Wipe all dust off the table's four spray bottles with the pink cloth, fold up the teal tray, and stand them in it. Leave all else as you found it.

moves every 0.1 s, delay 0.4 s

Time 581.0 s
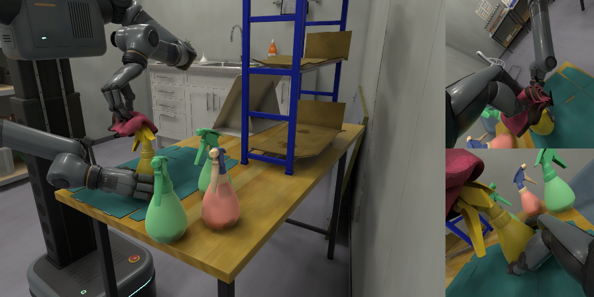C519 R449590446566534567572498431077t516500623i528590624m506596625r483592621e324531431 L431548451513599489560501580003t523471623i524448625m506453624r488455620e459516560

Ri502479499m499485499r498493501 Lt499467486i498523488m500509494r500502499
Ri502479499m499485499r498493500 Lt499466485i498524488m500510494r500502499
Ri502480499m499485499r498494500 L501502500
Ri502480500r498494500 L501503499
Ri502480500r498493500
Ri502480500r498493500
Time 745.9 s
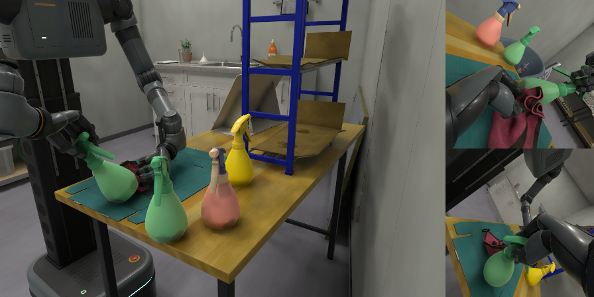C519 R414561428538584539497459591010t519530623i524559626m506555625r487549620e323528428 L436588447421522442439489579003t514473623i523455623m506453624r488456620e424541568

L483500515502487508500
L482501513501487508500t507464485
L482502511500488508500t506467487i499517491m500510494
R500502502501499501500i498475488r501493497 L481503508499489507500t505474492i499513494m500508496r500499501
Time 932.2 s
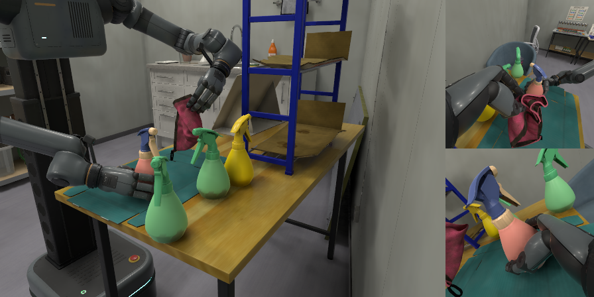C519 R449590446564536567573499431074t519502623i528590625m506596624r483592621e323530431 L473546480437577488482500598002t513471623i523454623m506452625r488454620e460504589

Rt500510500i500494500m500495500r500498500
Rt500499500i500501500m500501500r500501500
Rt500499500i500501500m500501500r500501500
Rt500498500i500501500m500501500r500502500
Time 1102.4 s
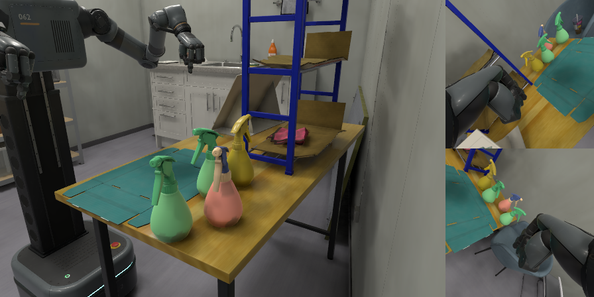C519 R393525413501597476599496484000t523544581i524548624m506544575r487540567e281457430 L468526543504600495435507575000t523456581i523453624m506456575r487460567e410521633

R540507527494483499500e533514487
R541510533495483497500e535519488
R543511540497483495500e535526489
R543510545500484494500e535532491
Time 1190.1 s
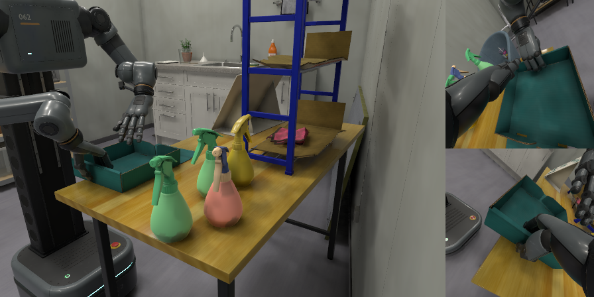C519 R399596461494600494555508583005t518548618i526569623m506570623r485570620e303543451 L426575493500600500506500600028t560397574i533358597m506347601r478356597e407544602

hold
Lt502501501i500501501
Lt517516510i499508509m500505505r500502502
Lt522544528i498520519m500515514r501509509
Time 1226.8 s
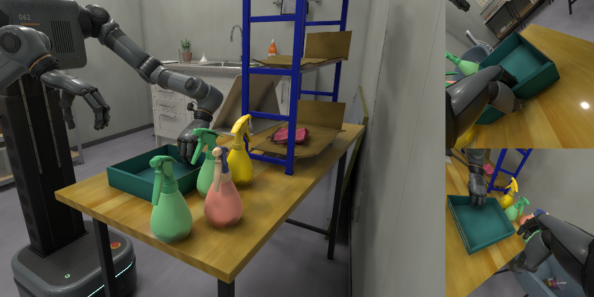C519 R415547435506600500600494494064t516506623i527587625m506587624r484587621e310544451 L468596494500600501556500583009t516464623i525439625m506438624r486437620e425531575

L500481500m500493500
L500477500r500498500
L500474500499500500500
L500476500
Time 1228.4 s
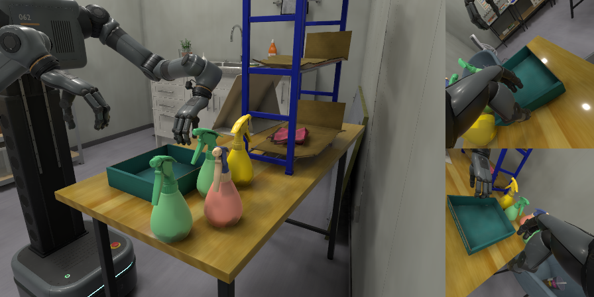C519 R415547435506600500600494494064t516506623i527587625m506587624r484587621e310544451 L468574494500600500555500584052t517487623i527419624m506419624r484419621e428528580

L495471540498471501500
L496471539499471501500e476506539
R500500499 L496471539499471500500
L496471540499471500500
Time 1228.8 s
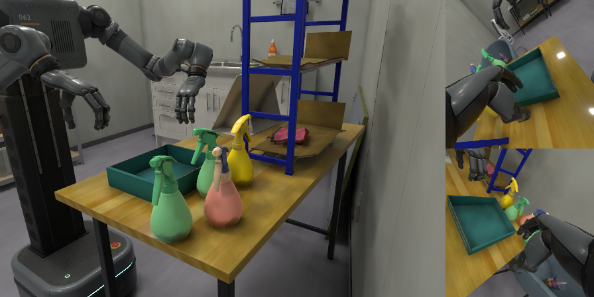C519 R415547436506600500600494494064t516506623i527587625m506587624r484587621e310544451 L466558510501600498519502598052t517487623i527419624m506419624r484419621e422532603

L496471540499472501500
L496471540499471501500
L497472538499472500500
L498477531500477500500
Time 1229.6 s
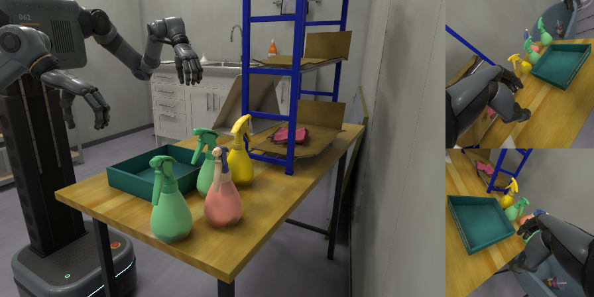C519 R415547436506600500600494494064t516506623i527587625m506587624r484587621e310544451 L463535541504600494443507582052t517487623i527419624m506419624r484419621e404534626

L500501500
L500500500
hold
hold
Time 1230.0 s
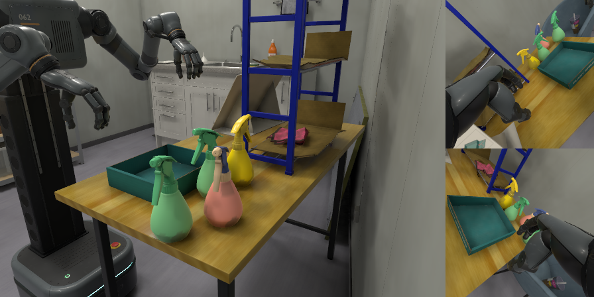C519 R415547435506600500600494494064t516506623i527587625m506587624r484587621e310544451 L463532546504600494435507575052t517487623i527419624m506419624r484419621e401534629

L499499501
L498499501
L498499501
hold
hold
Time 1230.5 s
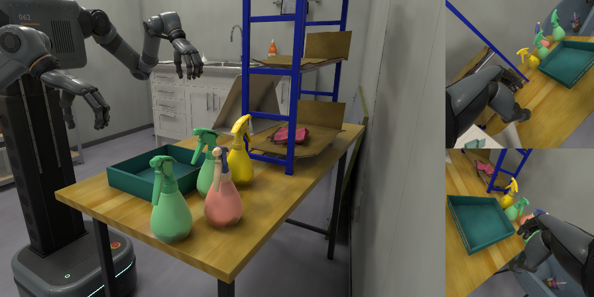C519 R415547435506600500600494494064t516506623i527587625m506587624r484587621e310544451 L463532546504600495434506575052t517487623i527419624m506419624r484419621e402534629

hold
B503500500
B514500500
B530500499
B544500499
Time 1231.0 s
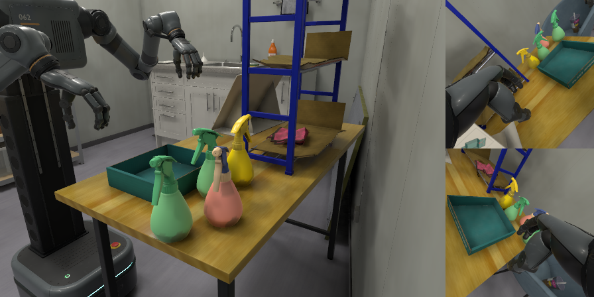C519 R415547435506600500600494494064t516506623i527587625m506587624r484587621e310544451 L462531546504600495434506575052t517487623i527419624m506419624r484419621e401534629

B552500499
B553500499
B549500499
B537500499
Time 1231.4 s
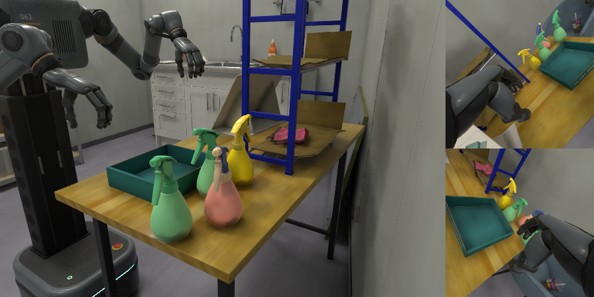C519 R420546431507600499600493494064t516506623i527587625m506587624r484587621e320544445 L468531542505600495434507575052t517487623i527419624m506419624r484419621e411534622

B522500500
hold
hold
hold
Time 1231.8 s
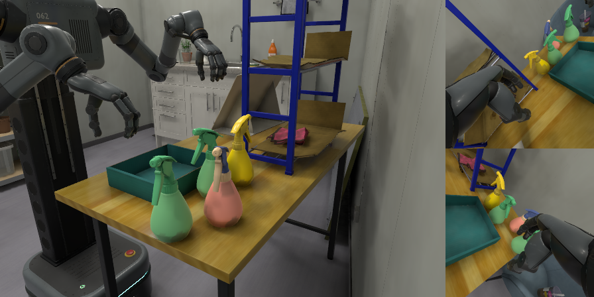C519 R440547418506600500600494494064t516506623i527587625m506587624r484587621e337544433 L488532528504600495434506575052t517487623i527419624m506419624r484419621e428534611

hold
hold
hold
R500495500e500495500 L499495500e500495500
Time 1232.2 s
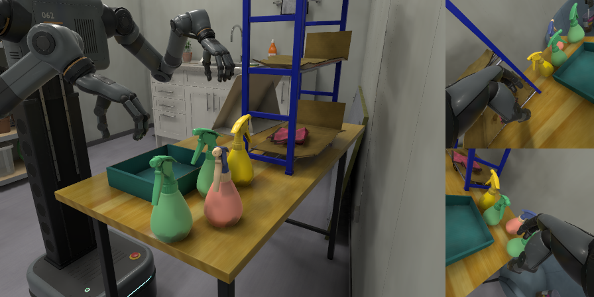C519 R442546417506600500600494494064t516506623i527587625m506587624r484587621e338544432 L490531527504600495434506575052t517487623i527419624m506419624r484419621e430534610

R499486501e500487500 L499486501e500487500
R499480500e500481500 L500480501e500480500
R500478500e500479500 L500478500e500478500
R500481500e499479500 L500481500e499480500
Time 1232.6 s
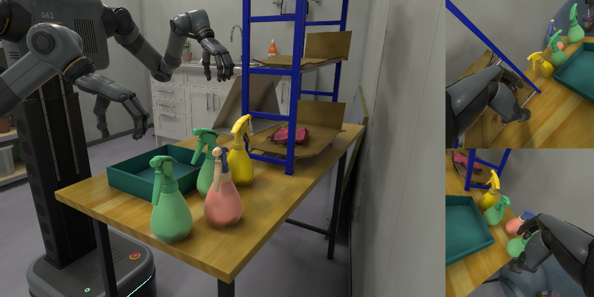C519 R442547416506600500600494494064t516506623i527587625m506587624r484587621e338543432 L490531527504600495434506575052t517487623i527419624m506419624r484419621e430533610

R500487500e499486500 L500487500e499486500
hold
hold
hold
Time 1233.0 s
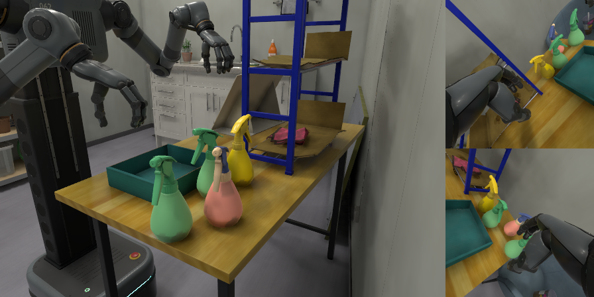C519 R442538416506600500600494494064t516506623i527587625m506587624r484587621e338534432 L490523527504600495434506575052t517487623i527419624m506419624r484419621e430524610

hold
hold
R508493505502501501500
R519487510503503501500
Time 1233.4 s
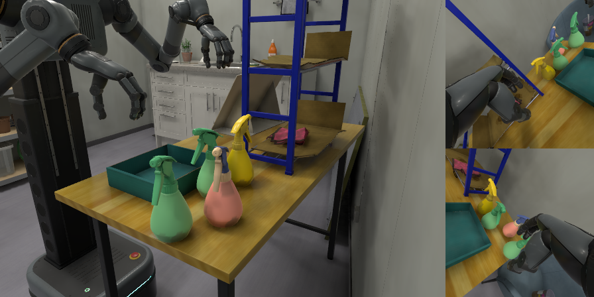C519 R442536416506600500600494494064t516506623i527587625m506587624r484587621e338533432 L490521527504600495434506575052t517487623i527419624m506419624r484419621e429523610

R530481515505505502500
R538477519507507503500
R542473521508507503500
R541473522507507503500
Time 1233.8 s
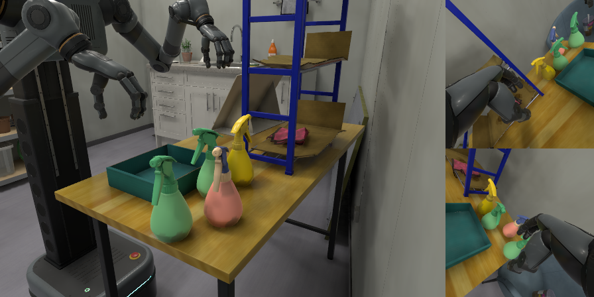C519 R443535417506600501600494493064t516506623i527587625m506587624r484587621e340533432 L490520527504600495434506575052t517487623i527419624m506419624r484419621e430523610

R537476526506510502500
R532481531504513501500
R525488538501518500500
R520494545499521500500
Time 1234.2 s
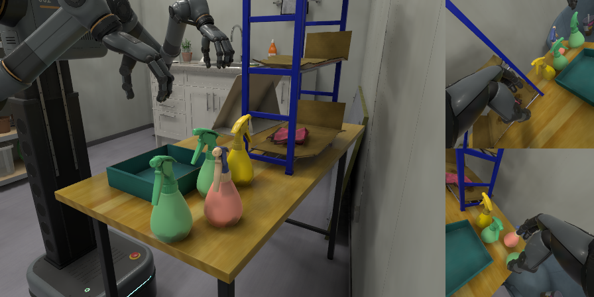C519 R461524426502599512598500483064t516506623i527587625m506587624r484587621e364526431 L490521527504600495434506575052t517487623i527419624m506419624r484419621e430523610

R520501545498520500500e520493514
R523507542496517500500e520485505
R530516531496512501500e522481501
R536523523496506501500e523476498
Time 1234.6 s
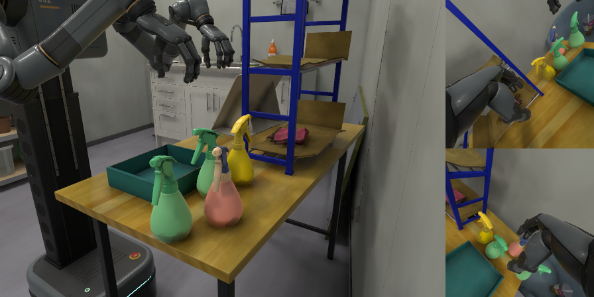C519 R473517441503599516592504461064t516506623i527587625m506587624r484587621e377522438 L490521527504600495434506575052t517487623i527419624m506419624r484419621e430523610

R541527517496501502500e524469497
R543528513496498502500e526465501
R543528512496497501500e527472515
R543528511496498501500
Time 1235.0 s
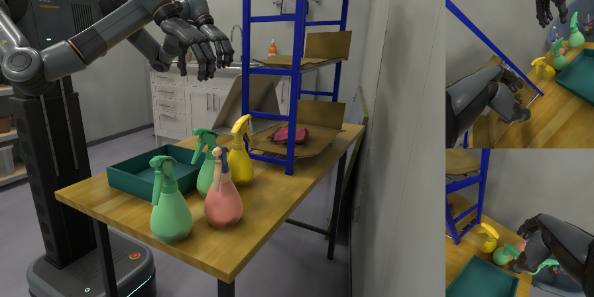C519 R485522457505599510581502441064t516506623i527587625m506587624r484587621e387514440 L490521527504600495434506575052t517487623i527419624m506419624r484419621e430523610

R536523511497498501500
R525516508498498500500
R512508504
R503503500
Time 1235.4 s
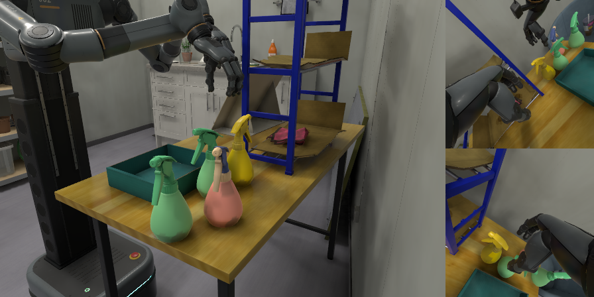C519 R501532462501600504582501442064t516506623i527587625m506587624r484587621e396503442 L490521527504600495434506575052t517487623i527419624m506419624r484419621e430523610

hold
hold
hold
hold
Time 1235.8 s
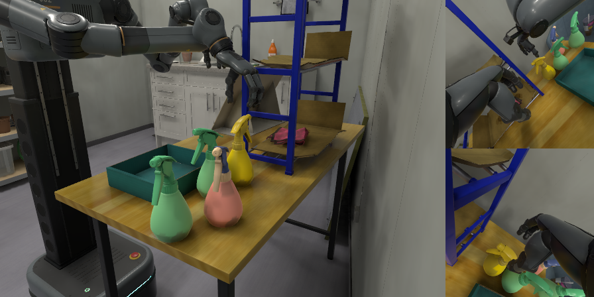C519 R512539466500600500583500444064t516506623i527587625m506587624r484587621e404498454 L490521527504600495434506575052t517487623i527419624m506419624r484419621e429523610

R500499501
R499499501
hold
hold
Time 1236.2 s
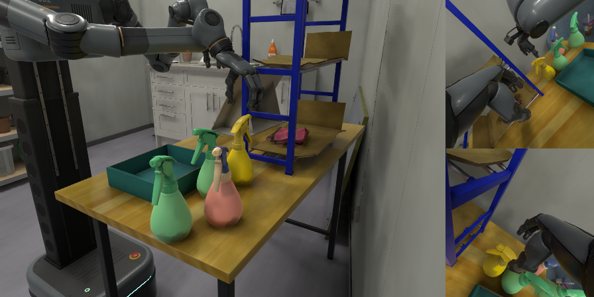C519 R512539466500600500583500444064t516506623i527587625m506587624r484587621e403498454 L490521527504600495434506575052t517487623i527419624m506419624r484419621e429523610

hold
R499508498t500504500i500497500m500497500r500497500
R498516496500501500500t500507500i500495500m500495500r500495500
R497522496m500495500
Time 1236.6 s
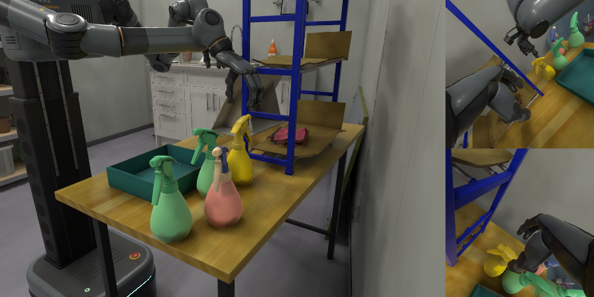C519 R512539466500600500583500444064t516506623i527587625m506587624r484587621e403498454 L490521527504600495434506575052t517487623i527419624m506419624r484419621e429523610

R498525497t500505500i500495500m500495500r500495500
R499524498t500504500i500495500m500495500r500495500
R499523499500501500500t500504500i500495500m500495500r500495500
R499519499t500504500i500495500m500495500r500495500e500501501
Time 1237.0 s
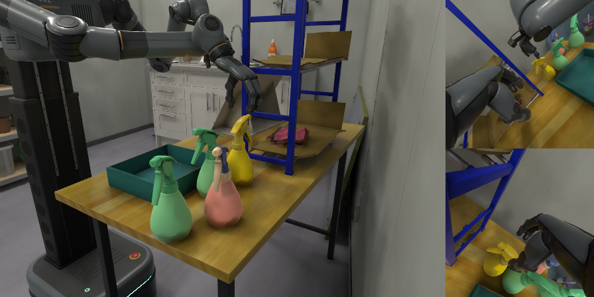C519 R511545465500600500582500443055t516512623i527583625m506583624r484583621e402501454 L490521527504600495434506575052t517487623i527419624m506419624r484419621e429523610

R499516500t500504500i500495500m500495500r500495500e501497498
R500511499i500495500m500495500r500495500e501498499
R500508499t500504500i500495500m500495500r500495500
Rt500504500i500495500m500495500r500495500
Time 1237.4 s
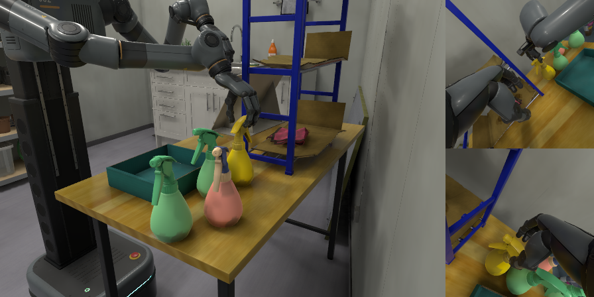C519 R511555464500600500582500443044t516516623i526577625m506577624r485577621e402503456 L490521527504600495434506575052t517487623i527419624m506419624r484419621e429523610

Rt500504500i500495500m500495500r500495500
Rt500504500i500495500m500495500r500495500
R499500500t500504500i500495500m500495500r500495500
Rt500504500i500495500m500495500r500495500
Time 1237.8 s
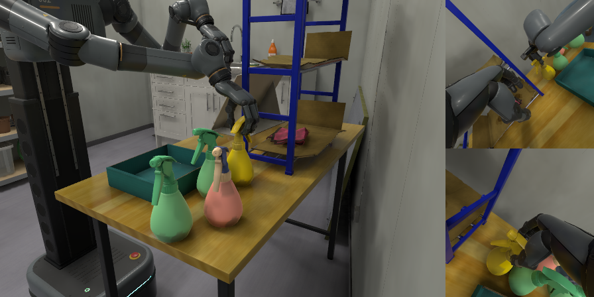C519 R511559464500600500582500443035t517520623i526571625m506571624r485572621e402502456 L490521527504600495434506575052t517487623i527419624m506419624r484419621e430523610

R500500500t500504500i500495500m500495500r500495500
Rt500504500i499495500m500495500r500495500
Rt500504500i499495500m500495500r500495500
Rt500505500i499494500m500495500r500495500
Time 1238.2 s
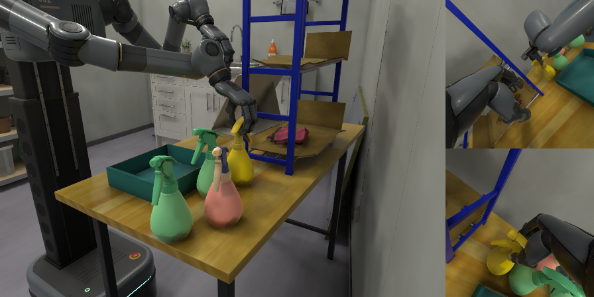C519 R511559464500600500582500443024t517524623i525565625m506565625r486565621e402503456 L490521527504600495434506575052t517487623i527419624m506419624r484419621e430523610

Rt501500500i500496500m500500499r500494500
Rt501513496i499493497m500497498
Rt503527490i499487494m500494497r500496498
Rt504537484i499481491m500491496r500494498
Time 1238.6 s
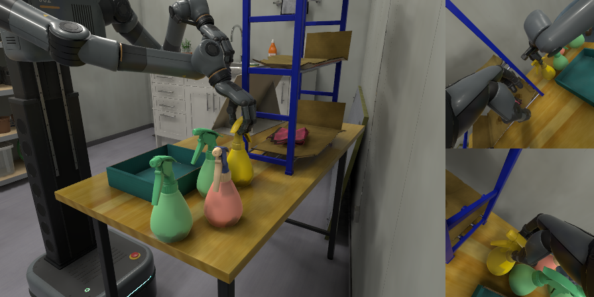C519 R511559464500600500582500443015t517528624i525559625m506559625r486559621e402502456 L490521527504600495434506575052t517487623i527419624m506419624r484419621e430523610

Rt504534485m500491496
Rt504534485i498479491m500490496r500495498
Rr500494498
hold
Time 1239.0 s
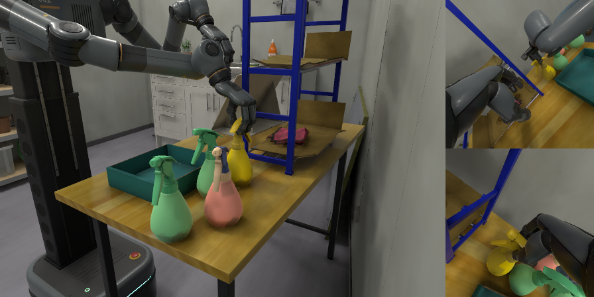C519 R511559464500600500582500443011t517531623i525558625m506558624r487557621e402503456 L490521527504600495434506575052t517487623i527419624m506419624r484419621e430523610

hold
hold
hold
R499499499
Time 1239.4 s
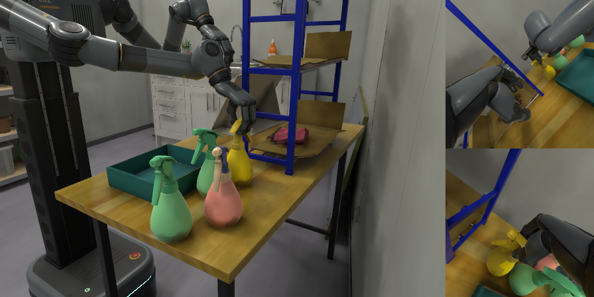C519 R511559464500600500582500443011t517531623i525558625m506558624r487556622e402503456 L490521527504600495434506575052t517487623i527419624m506419624r484419621e430523610

hold
hold
hold
R500488500
R500476500
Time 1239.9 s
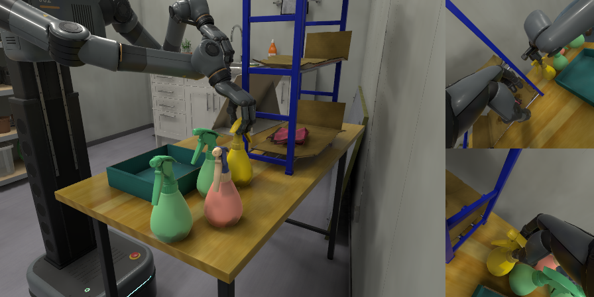C519 R511559464500600500582500443011t517531623i525558625m506558624r487556622e402503456 L490521527504600495434506575052t517487623i527419624m506419624r484419621e430523610

R500462500
R498454501
R488456506499499500500
R477463513499497500500e491499477
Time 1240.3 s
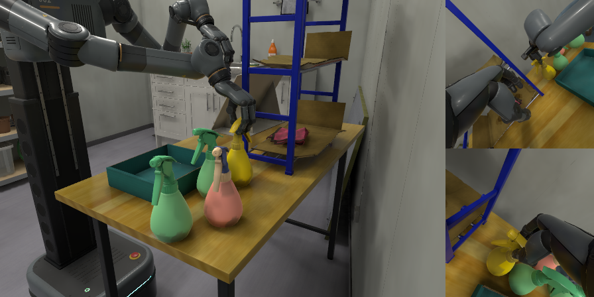C519 R511556464500600500582500443011t517531623i525558625m506558624r487556622e402502454 L490521527504600495434506575052t517487623i527419624m506419624r484419621e430523610

R467470519500496501500e487504476
R460473523500495501500e485508478
R457478524500495501500e484511482
R457484523501496501500e485511486
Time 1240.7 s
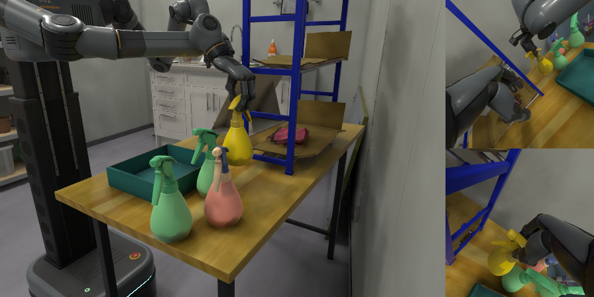C519 R508539466501600500583499444011t517531623i525558625m506558624r487556622e400499446 L490521527504600495434506575052t517487623i527419624m506419624r484419621e429523610

R457493521500496501500
R456503520500496501500
R455510520500496501500
R454513520500496501500
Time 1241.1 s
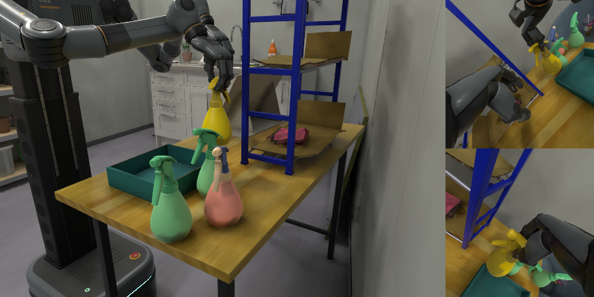C519 R491528475501600500586499449011t517531623i524558625m506558624r487556622e393504438 L490520527504600495434506575052t517487623i527419624m506419624r484419621e429523610

R453515520500497502500e480516493
R455515519500497502500
R463512516500497501500
R473509511t505534485i498480491r500494497
